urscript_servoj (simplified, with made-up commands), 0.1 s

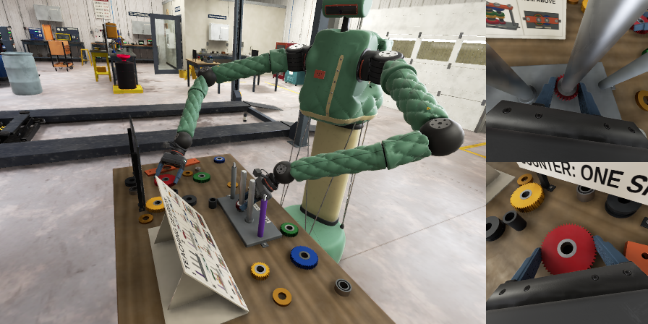R joints 69 51 -102 86 -146 19 54, 920 -336 775, 69 28 -67, 38 -92 0, 97. L joints 71 41 -105 100 -154 28 58, 825 69 802, 57 -48 -67, -64 -77 0, 42. Torso joints 759. Base. Camera 1469 635 1395, -67 -60 -43, -69 72 6
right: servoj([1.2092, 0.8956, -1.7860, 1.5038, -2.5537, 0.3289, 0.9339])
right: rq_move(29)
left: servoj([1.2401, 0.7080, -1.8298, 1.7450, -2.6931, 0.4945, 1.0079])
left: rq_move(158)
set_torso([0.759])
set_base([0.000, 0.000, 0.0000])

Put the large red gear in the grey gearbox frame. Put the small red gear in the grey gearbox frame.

right: servoj([1.2104, 0.8948, -1.7880, 1.5022, -2.5506, 0.3269, 0.9330])
right: rq_move(58)
left: servoj([1.2239, 0.7098, -1.8130, 1.7416, -2.6839, 0.4941, 0.9890])
left: rq_move(187)
set_base([0.000, 0.000, 0.0001])
